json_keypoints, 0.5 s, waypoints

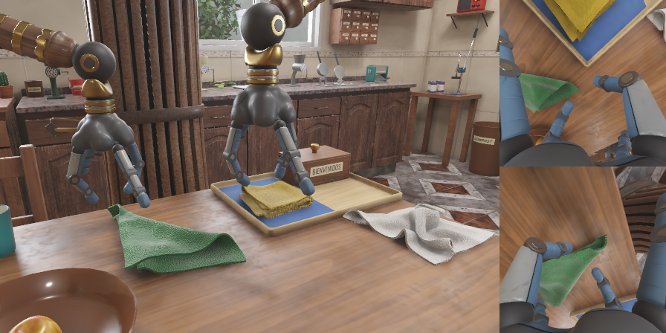R 370 -224 95, -1 0 -100, -31 95 0, 61, tips 0 -41 179, 145 0 158, 0 40 179, -146 0 158. L 592 46 158, 0 1 -100, -3 100 1, 62, tips 0 41 179, 146 0 158, 0 -41 179, -143 0 160. Base. Camera 1167 -307 389, -83 47 -30, 49 87 0
{"right": {"points": [371.1, -223.9, 215.1, 382.8, -262.9, 95.1, 357.6, -185.7, 95.1], "thumb": [0.0, -40.6, 178.7], "index": [145.5, 0.1, 157.7], "middle": [0.1, 40.2, 179.1], "ring": [-145.7, -0.1, 157.9]}, "left": {"points": [591.5, 44.7, 277.7, 590.2, 86.3, 158.0, 592.8, 4.9, 157.4], "thumb": [0.0, 40.6, 179.3], "index": [146.0, -0.3, 157.6], "middle": [0.0, -40.5, 179.0], "ring": [-143.3, -0.1, 160.0]}, "base": [0.0, 0.0, 0.000]}

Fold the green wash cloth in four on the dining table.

{"right": {"points": [516.1, -264.5, 242.6, 539.0, -297.1, 122.3, 493.2, -229.7, 123.0], "thumb": [0.0, -39.8, 178.7], "index": [145.8, 0.1, 157.5], "middle": [0.0, 39.6, 179.0], "ring": [-145.4, -0.1, 157.5]}, "left": {"points": [621.8, -44.0, 237.8, 639.0, -6.1, 118.2, 605.0, -80.1, 117.5], "index": [146.0, -0.3, 157.8], "middle": [0.0, -40.4, 179.1], "ring": [-147.1, -0.1, 156.8]}}
